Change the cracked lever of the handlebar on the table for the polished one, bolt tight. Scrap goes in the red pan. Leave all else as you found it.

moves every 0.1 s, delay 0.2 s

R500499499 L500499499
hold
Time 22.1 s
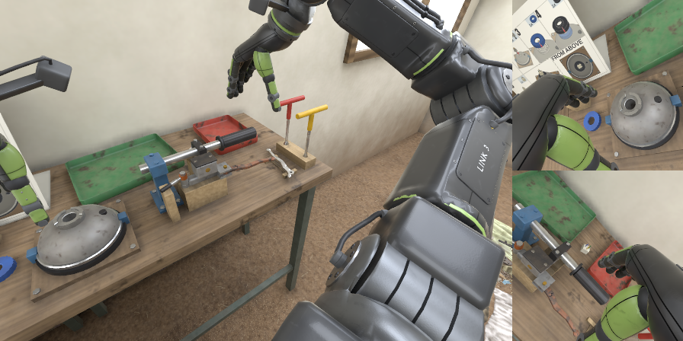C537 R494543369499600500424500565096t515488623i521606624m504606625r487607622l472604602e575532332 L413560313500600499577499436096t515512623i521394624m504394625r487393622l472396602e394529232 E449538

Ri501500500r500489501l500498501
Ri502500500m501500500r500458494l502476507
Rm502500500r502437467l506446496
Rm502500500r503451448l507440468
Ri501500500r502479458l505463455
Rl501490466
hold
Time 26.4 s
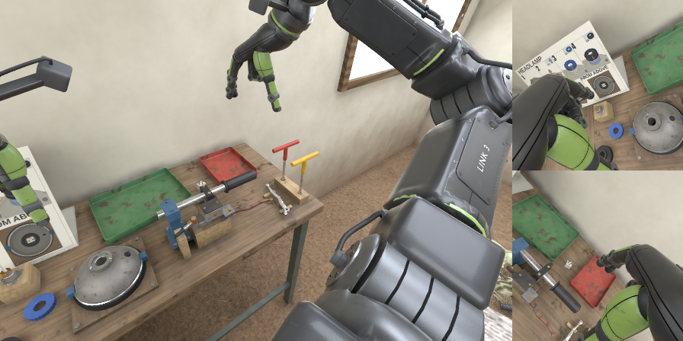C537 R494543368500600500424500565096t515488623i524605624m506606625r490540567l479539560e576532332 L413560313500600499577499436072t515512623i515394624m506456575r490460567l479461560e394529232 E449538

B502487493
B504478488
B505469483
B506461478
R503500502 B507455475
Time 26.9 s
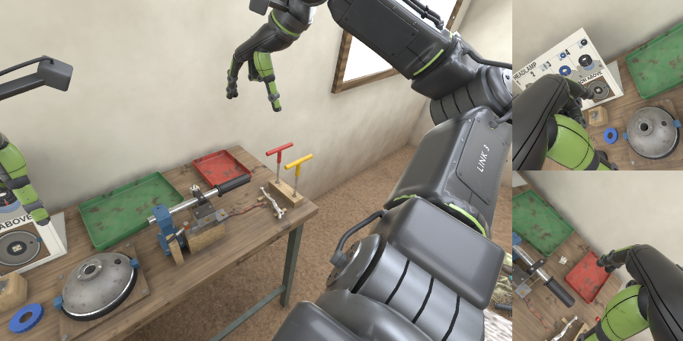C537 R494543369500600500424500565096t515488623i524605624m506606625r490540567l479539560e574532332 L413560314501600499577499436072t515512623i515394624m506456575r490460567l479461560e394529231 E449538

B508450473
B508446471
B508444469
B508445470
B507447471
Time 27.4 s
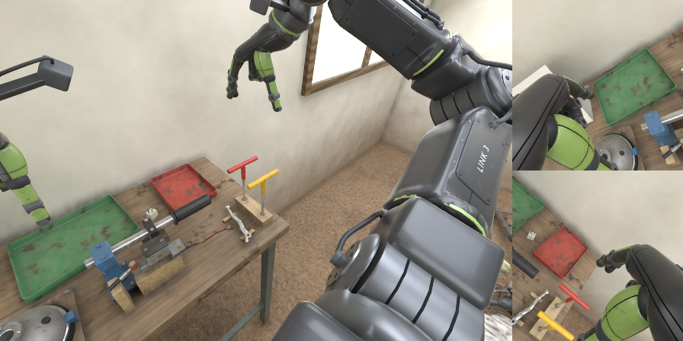C537 R495543369500600500424500565096t515488623i524605624m506606625r490540567l479539560e576532332 L413560313500600499577499436072t515512623i515394624m506456575r490460567l479461560e394529232 E449538

B507450472
B507453474
B506460478
B505467482
B504476487
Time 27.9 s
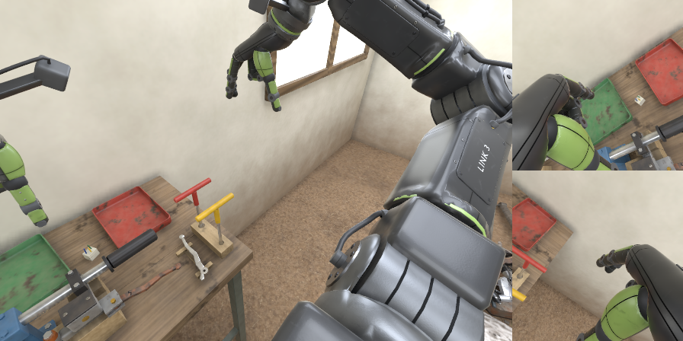C537 R494543368499600500424500565096t515488623i524605624m506606625r490540567l479539560e573532330 L412560313500600499577499436072t515512623i515394624m506456575r490460567l479461560e392529228 E449538

B503485492
B501494496
hold
hold
hold
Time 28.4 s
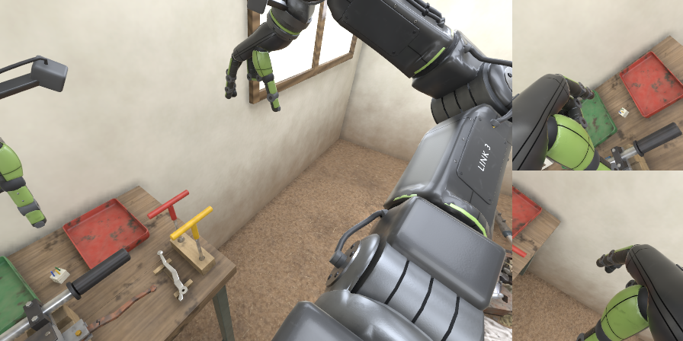C537 R494543368500600500424500565096t515488623i524605624m506606625r490540567l479539560e575531331 L412560312500600499577499436072t515512623i515394624m506456575r490460567l479461560e393529231 E449538

hold
hold
hold
hold
hold
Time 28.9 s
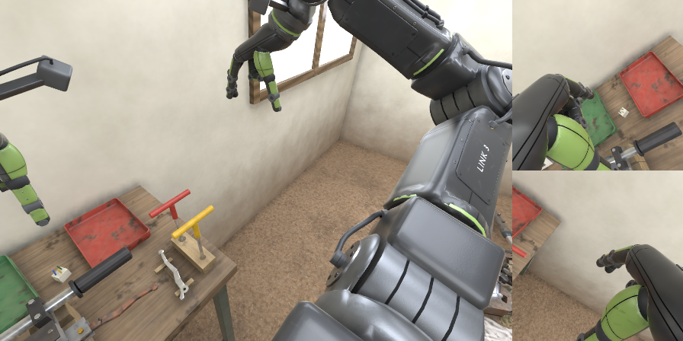C537 R494543368499600500424500565096t515488623i524605624m506606625r490540567l479539560e575532332 L413560313500600499577499436072t515512623i515394624m506456575r490460567l479461560e394529232 E449538

R500499498 L500499498 E508501
E530506
E563512
E596518
E621522
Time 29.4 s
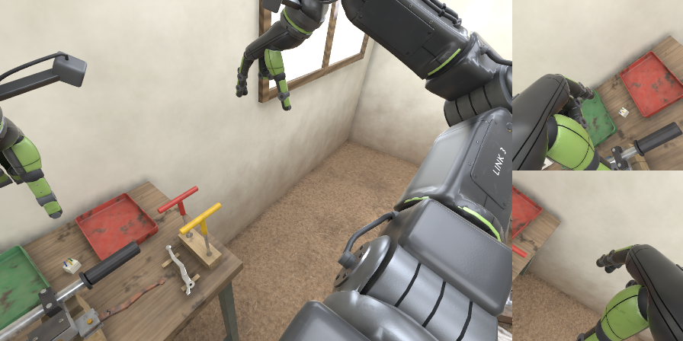C538 R509543368500600500431500572096t515488623i524605624m506606625r490540567l479539560e586532323 L422560322500600499570499428072t515512623i515394624m506456575r490460567l479461560e395529243 E455539

E631524
E626524
E605520
E572513
hold
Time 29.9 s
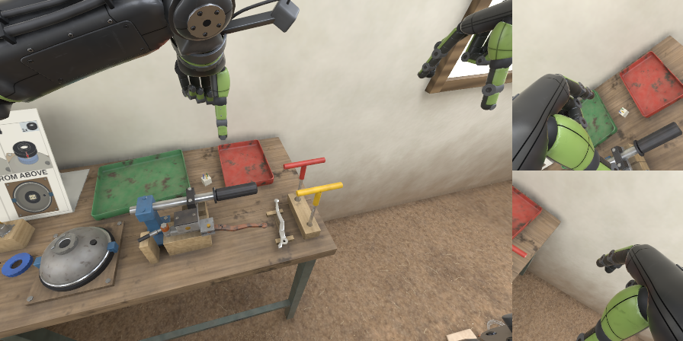C545 R589540333500600500488500599096t515488623i524605624m506606625r490540567l479539560e623530251 L492558348499600499513499401072t515512623i515394624m506456575r490460567l479461560e422526302 E492546

hold
hold
hold
hold
hold
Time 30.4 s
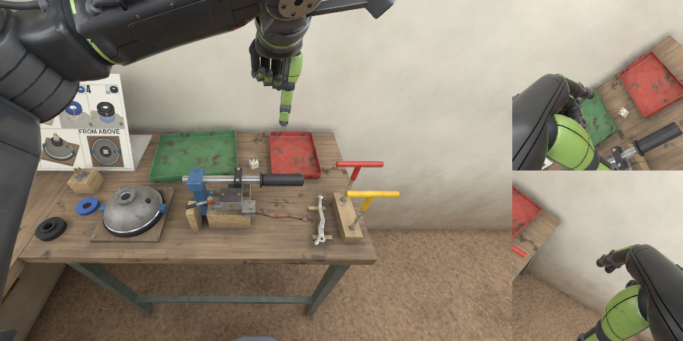C546 R602540320500600500502500600096t515488623i524605624m506606625r490540567l479539560e625529234 L507557348499600499499499400072t515512623i515394624m506456575r490460567l479461560e433526311 E500547

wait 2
R499500499500501500500
R501502498500501501500
R502505497500502502500e502507498
R502508497499503502500e502507497
R502511498499504502500e502508498
R501514498499504503500e503512498
R500516498499504504500e504516497
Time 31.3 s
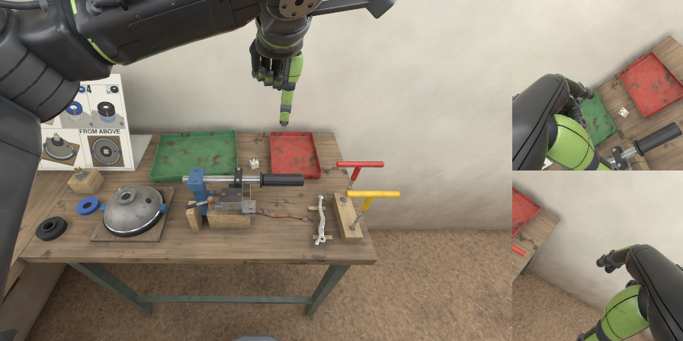C546 R603543319497600499506501600096t515488623i524605624m506606625r490540567l479539560e626533233 L508557348499600499499499400072t515512623i515394624m506456575r490460567l479461560e433526311 E500547

R499518499499504504500e504518500
R496520501499504504500e503517503
R492522502499504504500e503518503
R489522503499503504500e503519506
R485521504498502504500e502517510
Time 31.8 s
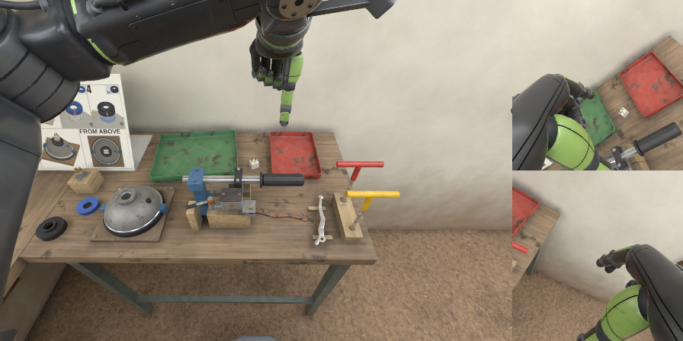C546 R603554319489599498513503599096t515488623i524605624m506606625r490540567l479539560e627542233 L507557348499600499499499400072t515512623i515394624m506456575r490460567l479461560e432526311 E500547

R481521505498501503500e502516512
R477521506499500502500e501516514
R473519507499499502500e500516516
R471516508499498502500e499511518 Le501498499
R469514508500498501500e498508520
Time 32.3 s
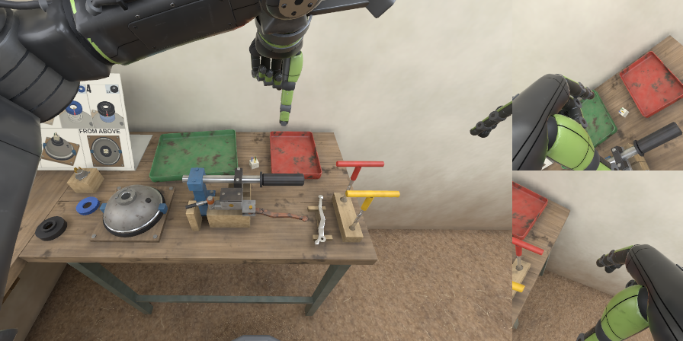C546 R592567323483598496515507599096t515488623i524605624m506606625r490540567l479539560e628551240 L507557348499600499499499400072t515512623i515394624m506456575r490460567l479461560e433526311 E500547

R465512508501497499500e497505522 Le501501500
R464511506500496498500e497501522 Le501501500
R468508504501496497500e497499520
R470506503501496497500e496496519 Le501500500
R473505501501497496500e496493518 Le501501500
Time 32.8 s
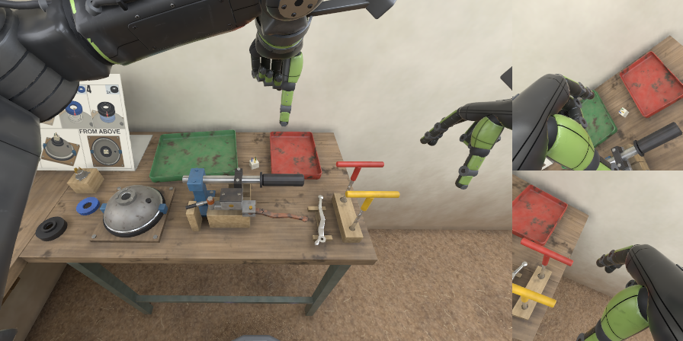C546 R577573327484599495511507599096t515488623i524605624m506606625r490540567l479539560e627553251 L507557348499600499499499400072t515512623i515394624m506456575r490460567l479461560e433525311 E500547

R475503500502497496500e495492516
R477503499502497495500e495491515
R480502499502497495500e495488513
R484502499502498495500e496490511
R487500498502499496500e496490509
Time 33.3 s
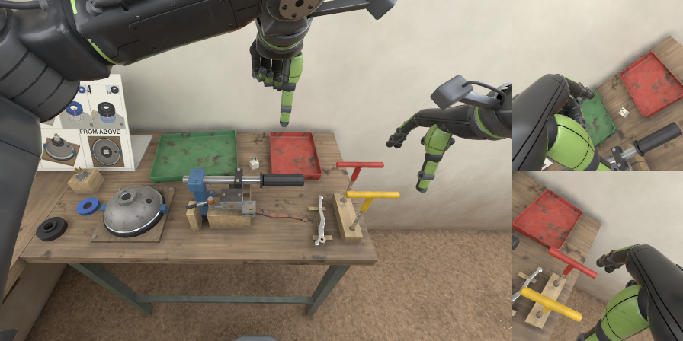C546 R564577328492600497505504600096t515488623i524605624m506606625r490540567l479539560e624548260 L508558348499600499499499400072t515512623i515394624m506456575r490460567l479461560e433526311 E500547

R489500497501499497500e497492507
R492500498501499497500e497491505
R494500498501499497500e498494504
R495499499501499498500e500497502
Re499497501
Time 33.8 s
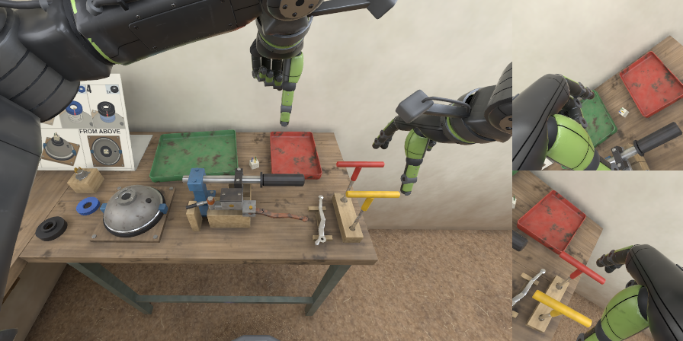C546 R559577328499600499503501600096t515488623i524605624m506606625r490540567l479539560e623543264 L508557348499600499499499400072t515512623i515394624m506456575r490460567l479461560e433526311 E500547

R499499499
hold
hold
hold
hold
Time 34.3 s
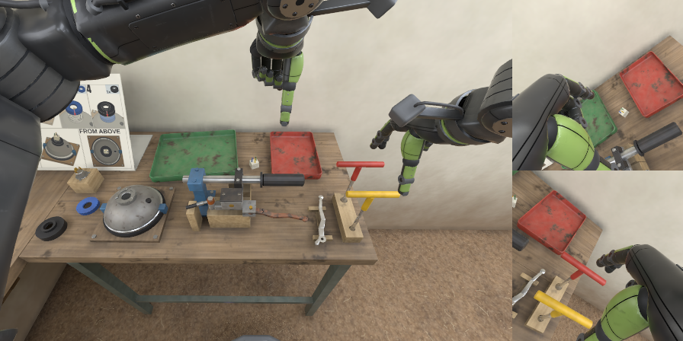C546 R559578328500600500502500600096t515488623i524605624m506606625r490540567l479539560e623543264 L508557348499600499499499400072t515512623i515394624m506456575r490460567l479461560e433526311 E500547

hold
R498498498
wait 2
Rt500502501i500497501m500498500 L495502497500504500500
Rt500512501i500485501m500488500 L490506496501509501500
R498500499t500511501m500488500 L484510495501514501500
R498501499t500513501i500489500m500488500 L481513494501517501500
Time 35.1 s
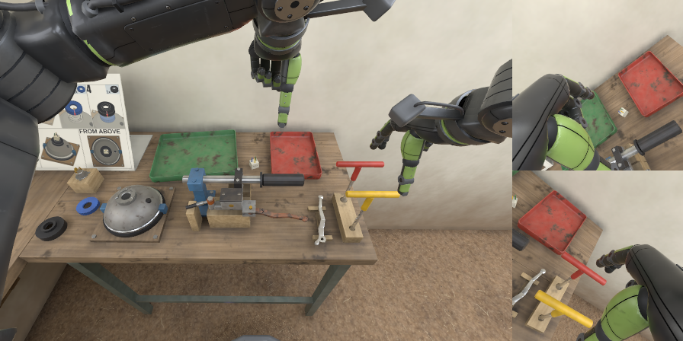C546 R558577328500600500502500600094t515492624i524599626m506602625r490540567l479539560e622543264 L506559347499600500493500400072t515512623i515394624m506456575r490460567l479461560e429527311 E500547

R498502499t500512500i500490500m500488500 L479514494502518501500
R499502499t500512500i500489500m500488500 L480514494502519501500
R500502499t500511500i500490500m500488500 L480514494501519501500
R500501498t500511500i500489500m500488500 L481515493501518501500
R499501498t500510500i500495500m500490500 L480515493501518502500
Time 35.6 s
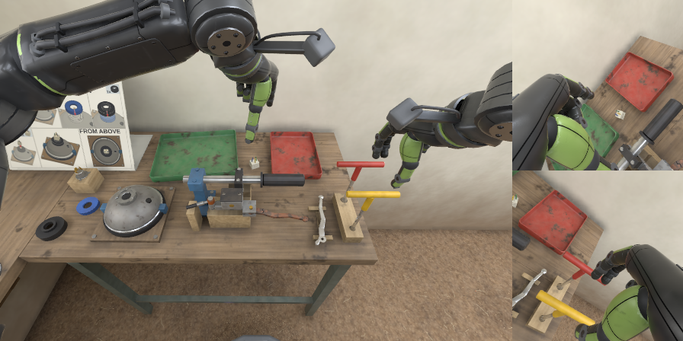C546 R558579328500600500502500600051t515513625i524578626m506580625r490540567l479539560e623543264 L495567345497600503457502410072t515512623i515394624m506456575r490460567l479461560e413536310 E500547

R499501499t500503500i500495500m500495500 L480514494501519502500
R499501499t500503500m500497500 L480514494501519501500
R499501499501500499500t500502499i500497499r500500499 L480514494502518501500e473513486
R499501499t500510498i500494499m500494499r500500497l500501498 L480514494502518501500
R499501499t500502500i500500499m501500500r500500499l500501500 L480515493501519501500
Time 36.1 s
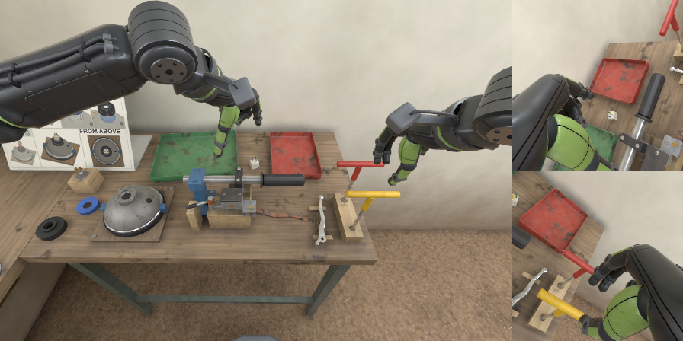C546 R559580327500600500502500600036t515521624i524571625m506571625r490540566l479539560e623544264 L486575342496600507431502428072t515512623i515394624m506456575r490460567l479461560e398545304 E500547

R499502499i500502500m500501500r500500501 L480515493501519501500
Rl500500501 L480515494501519502500
R500501499 L480514494501518502500
R500501499t500499500 L480514494501518501500
R499502499 L480514494502519501500
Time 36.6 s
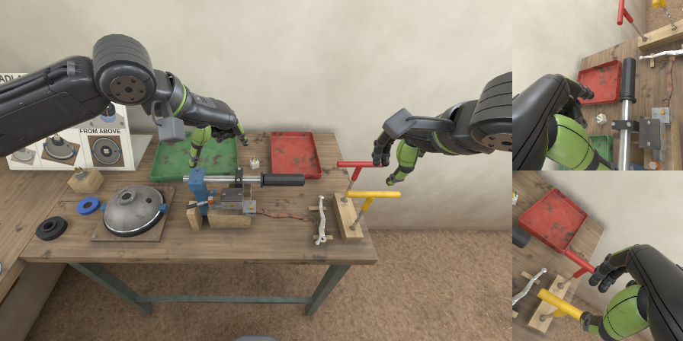C546 R559581328500600500502500600033t515523624i524571625m506571625r490540566l479539560e623544264 L476583339497599510410502456072t515512623i515394624m506456575r490460567l479461560e387552296 E500547

R499502499 L480515494502519502500
L481517494501519502500
R500501499 L483519495501518502500
R500501499 L488525496501511501500
R500501499 L494530498500504500500
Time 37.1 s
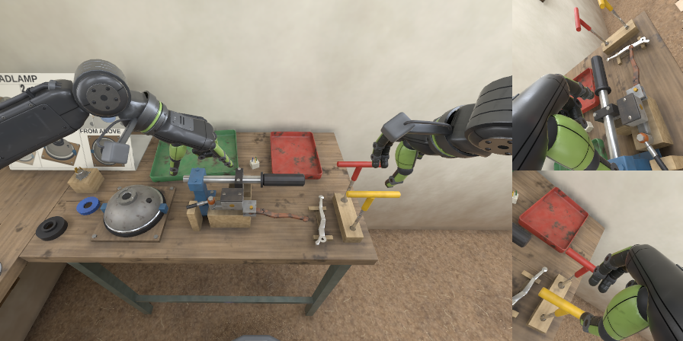C546 R559583328500600500502500600034t515523624i524571625m506571625r490540566l479539560e623545264 L466592337499599514401500489072t515512623i515394624m506456575r490460567l479461560e381558290 E500547

L498528498500501500500
R500500499 L499520499
L500510499
hold
hold
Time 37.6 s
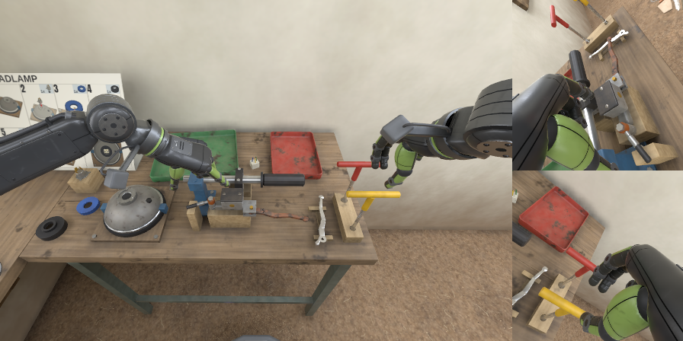C546 R559583328500600500502500600034t515523624i524571625m506571625r490540566l479539560e623545264 L464605336499599514400500493072t515512623i515394624m506456575r490460567l479461560e380564287 E500547

hold
hold
hold
L499498498e498496499
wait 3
R499499499
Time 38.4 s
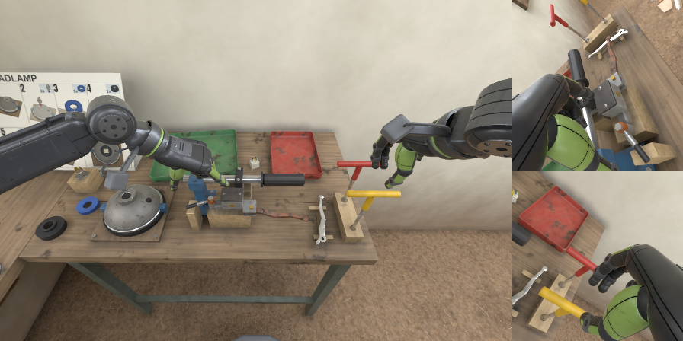C546 R559583328500600500502500600034t515523624i524571625m506571625r490540566l479539560e623545264 L464604336499599514400500492072t515512623i515394624m506456575r490460567l479461560e379562287 E500547

R499500499
R499506498 L500502499
R499513497 L500505499
R499520496 L500508499
R498524495 L500509500
R498524496 L500509500
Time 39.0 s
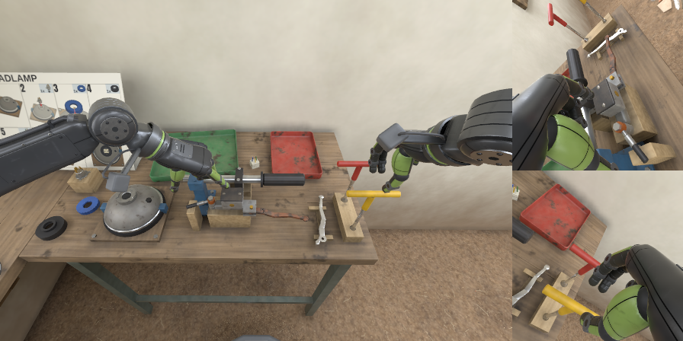C546 R558588327501600500502500600034t515523624i524571625m506571625r490540566l479539560e624546264 L464606336499599514400500492072t515512623i515394624m506456575r490460567l479461560e379563287 E500547

R499521497 L500508499
R500515498 L500506499
R500510499 L500503499
R500505499
hold
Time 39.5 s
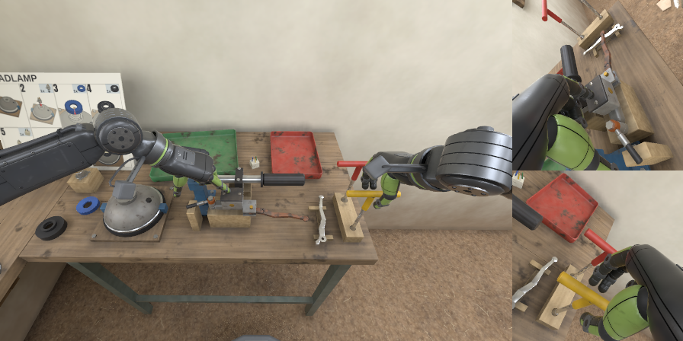C546 R558599326501600500502500600034t515523624i524571625m506571625r490540566l479539560e624550263 L464610336499599514400500493072t515512623i515394624m506456575r490460567l479461560e380565287 E500547

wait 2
Rt500506501i498497501m498496501
Rt502515497i499493498m498493497
Rt502516496i499493498m499493497
Rt502516496i500493498m500493497
R499499499t502512497i500493498m500493497
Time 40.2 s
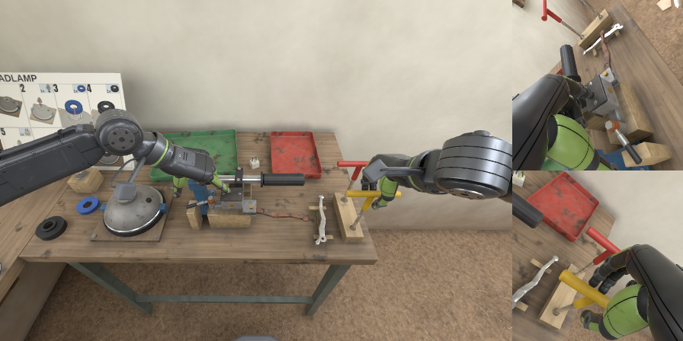C546 R558599326501600500502500600019t516532623i522566624m504566624r490540566l479539560e624550263 L464610336499599514400500492072t515512623i515394624m506456575r490460567l479461560e380565287 E500547

Rt501513496i500493498m500493497
Rt501515494i499493498
hold
hold
R500492499t500514494i499492497
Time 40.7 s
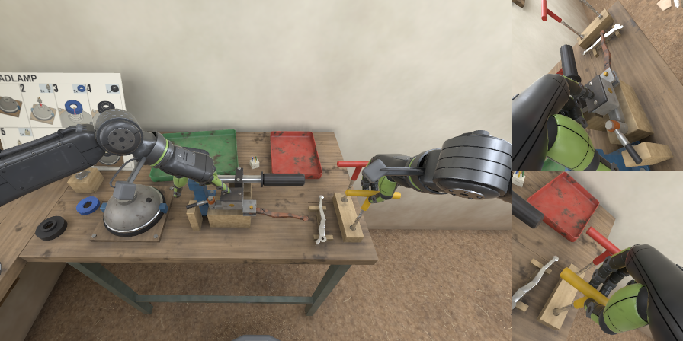C546 R558599326501600500502500600009t518540622i523564624m504563622r490540566l479539560e624550263 L464610336499599514400500492072t515512623i515394624m506456575r490460567l479461560e380565287 E500547

R499484499
R496469500
R491457500500499500500e496483509
R478456501e489477522
R466463502500498500500e480476534 L499500500
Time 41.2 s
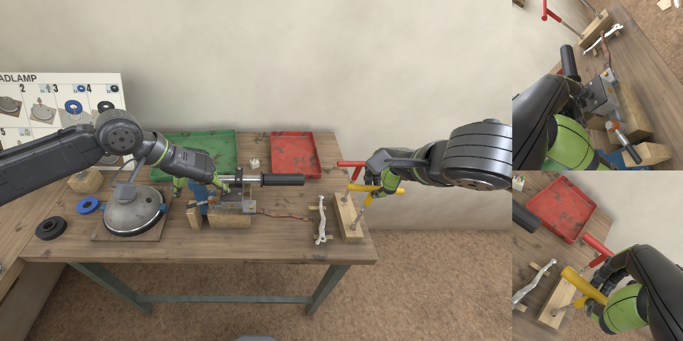C546 R556588326500600500502500600008t518540622i522564623m504563622r490540566l479539560e623546265 L464611336499599514400500492072t515512623i515394624m506456575r490460567l479461560e379565287 E500547

R458468503500498500500e473476540
R456472503500498500500e470477539
R453482503e466480539
R451492503500498500500e460484539 L500498498
R449498503e458487537
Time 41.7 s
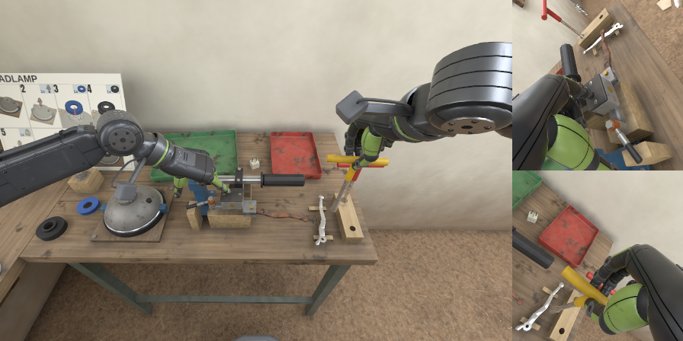C546 R538573328500600500499500600008t518540622i522564623m504563622r490540566l479539560e609534285 L464611336499599514400500492072t515512623i515394624m506456575r490460567l479461560e380565287 E500547

R448500503e455488534
R448500503501498501500e453490529
R449500503e453492525
R454500502500499500500e457493520
R460500501500499500500
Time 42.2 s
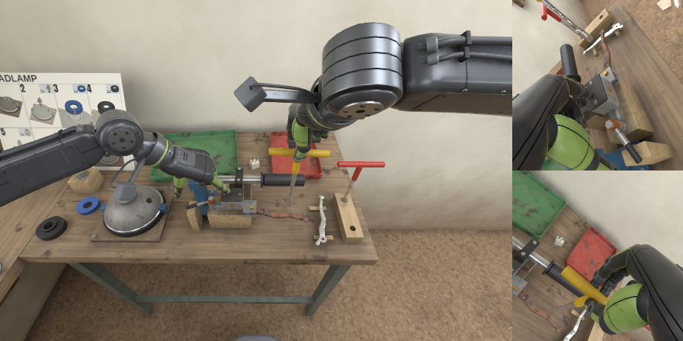C546 R510573331500600500496500600008t518540622i522564623m504563622r490540566l479539560e585528302 L465611336499599514400500492072t515512623i515394624m506456575r490460567l479461560e380565287 E500547

R470499501
R480499501501499501500
R491498500
hold
hold
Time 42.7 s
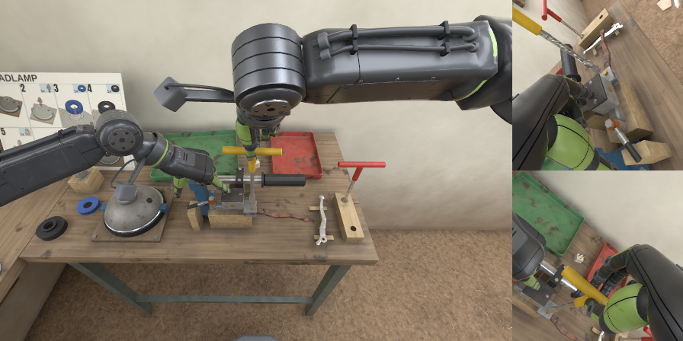C546 R493573332500600500494500600008t518540622i522564623m504563622r490540566l479539560e571526307 L465611336499599514400500492072t515512623i515394624m506456575r490460567l479461560e380565287 E500547

hold
hold
hold
hold
R502499499
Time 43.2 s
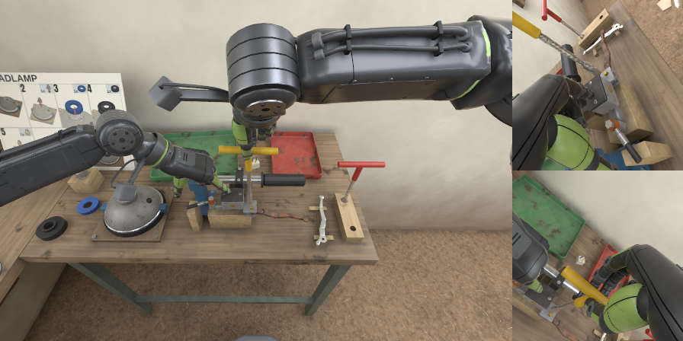C546 R492573332500600501494499600008t518540622i522564623m504563622r490540566l479539560e571526307 L465611336499599514400500492072t515512623i515394624m506456575r490460567l479461560e380565287 E500547

R503499499
R503499498 L501499499
hold
hold
hold
R502502500499499500500
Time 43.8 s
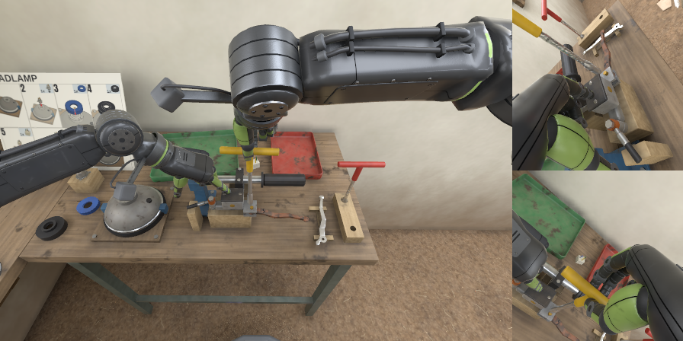C546 R493573332500600501494499600008t518540622i522564623m504563622r490540566l479539560e571526307 L465611336499599514400500492072t515512623i515394624m506456575r490460567l479461560e380565287 E500547

R503504500498497500500
R503505500498497500500
R502503500498498500500
hold
hold
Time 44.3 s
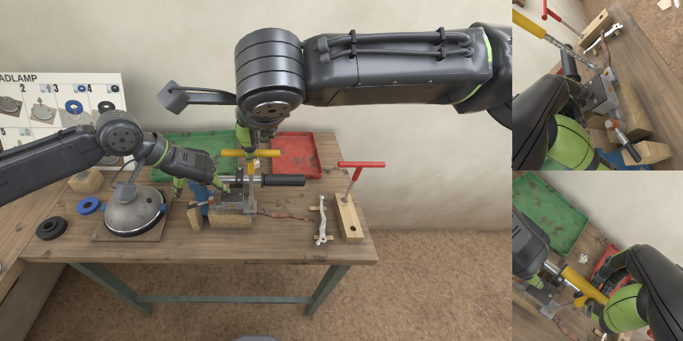C546 R493575332500600498491502600008t518540622i522564623m504563622r490540566l479539560e573528308 L465611336499599514400500492072t515512623i515394624m506456575r490460567l479461560e380565287 E500547

hold
R501499498
R501500498
hold
hold
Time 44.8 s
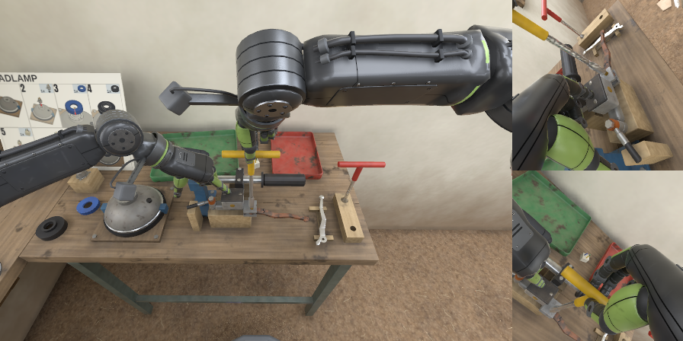C546 R494576332500600497490503599008t518540622i522564623m504563622r490540566l479539560e573529308 L465611336499599514400500492072t515512623i515394624m506456575r490460567l479461560e380565287 E500547

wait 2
R501499499
R501500499
R501501499
R501501499
R501501499
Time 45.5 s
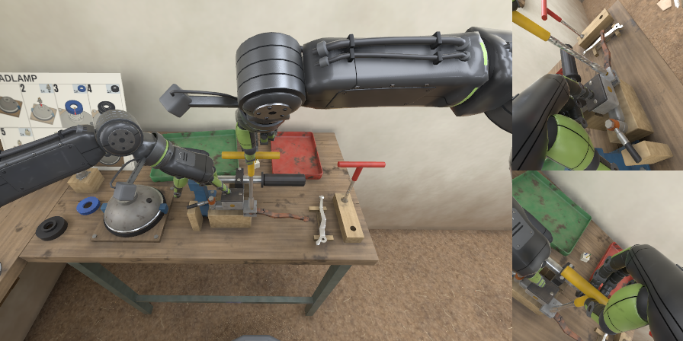C546 R493576332500600497490503599008t518540622i522564623m504563622r490540566l479539560e573529308 L465611336499599514400500492072t515512623i515394624m506456575r490460567l479461560e380565287 E500547

hold
R501500498
hold
hold
hold
R501498500
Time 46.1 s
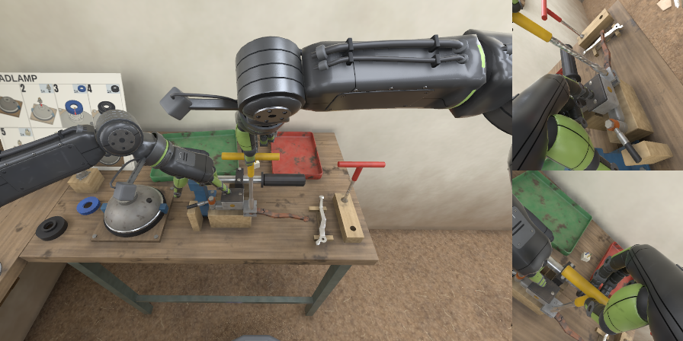C546 R493577332500600497490503599008t518540622i522564623m504563622r490540566l479539560e573529308 L465611336499599514400500492072t515512623i515394624m506456575r490460567l479461560e380565287 E500547

R501497499
R501495499
R501495499
R501496499
hold
hold
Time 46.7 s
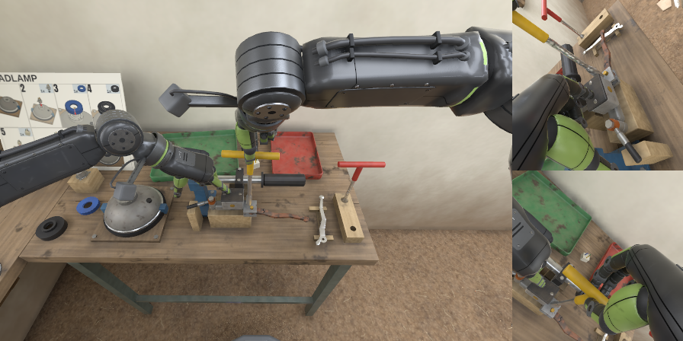C546 R493576332500600497490503599008t518540622i522564623m504563622r490540566l479539560e573529308 L465611336499599514400500492072t515512623i515394624m506456575r490460567l479461560e380565287 E500547

hold
R502498500499494498500
R502498500497488497500
R502499501496488497500
R502499501497492498500
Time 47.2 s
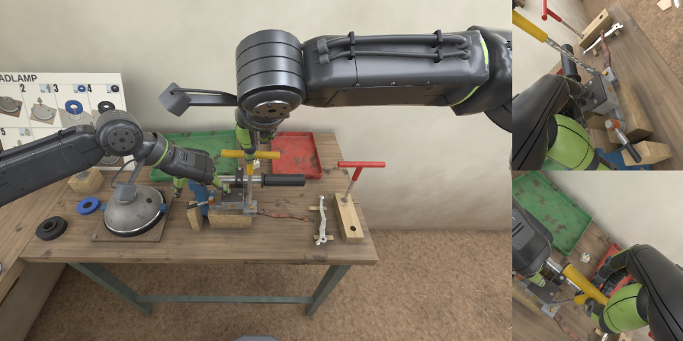C546 R494575333503600496485504599008t518540622i522564623m504563622r490540566l479539560e574529308 L465611336499599514400500492072t515512623i515394624m506456575r490460567l479461560e380565287 E500547

R501498500498496499500
hold
hold
hold
R501500498
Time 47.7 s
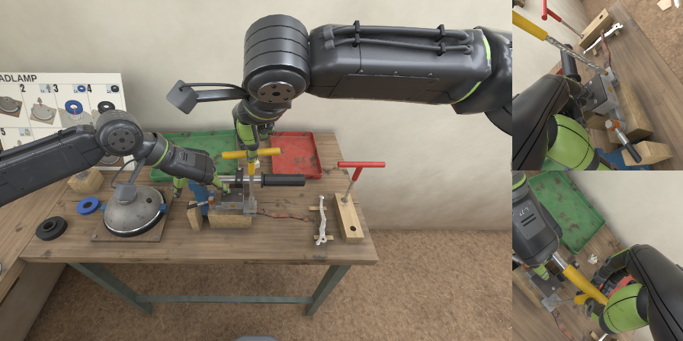C546 R494575333506600492475509596008t518540622i522564623m504563622r490540566l479539560e574530308 L465611336499599514400500492072t515512623i515394624m506456575r490460567l479461560e380565287 E500547

hold
R501502498
R501503499
R501502499501505500500
R501500499501510500500
R501500498500512500500e492495501
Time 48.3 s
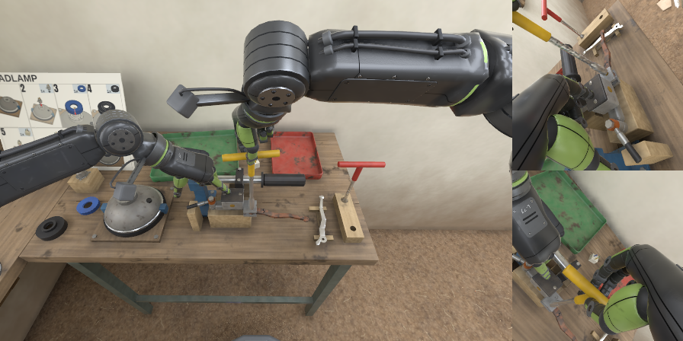C546 R494577333506600492476509597008t518541622i522564623m504563622r490540566l479539560e574530308 L465611336499599514400500492072t515512623i515394624m506456575r490460567l479461560e380565287 E500547

R501500498500512500500
R501499499500512500500
R500498499500511500500
R501499499500500500500
R501500499501489500500
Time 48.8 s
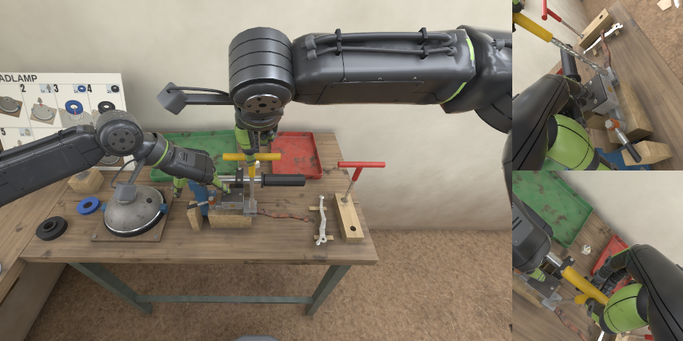C546 R494577333504600491497509600008t517541621i522563623m504564623r490540566l479539560e569528309 L465611336499599514400500492072t515512623i515394624m506456575r490460567l479461560e380565287 E500547

R502500499501490500500
hold
hold
hold
hold
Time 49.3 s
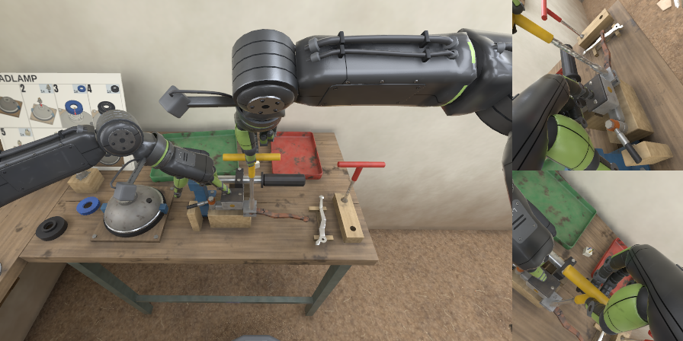C546 R494578333505600492488509599008t517541621i522564623m504563623r490540566l479539560e571530308 L465611336499599514400500493072t515512623i515394624m506456575r490460567l479461560e380565287 E500547

R501499499
R501500499
R501501499
R501501499
hold
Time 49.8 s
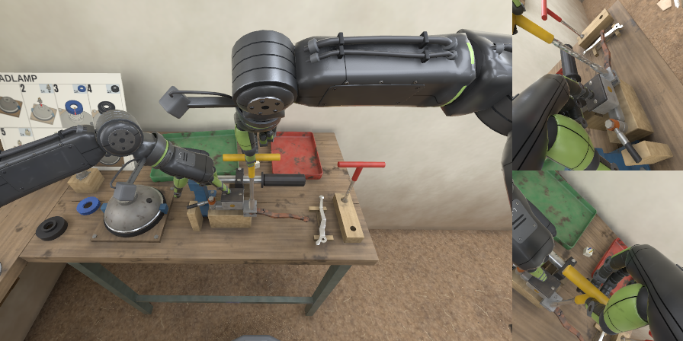C546 R494578333505600492488509599008t517541621i522564623m504563623r490540566l479539560e571530309 L465611336499599514400500492072t515512623i515394624m506456575r490460567l479461560e380565287 E500547

hold
hold
Rt500507498i500496499m500497499 L504500499
R501499499500499500500t500501500i500499500m500499500 L507502498
R502498499501497501500t500498500i500502500m500502500 L505504498
R502498500501495502500t500496500i500504500m500504500 L502506499
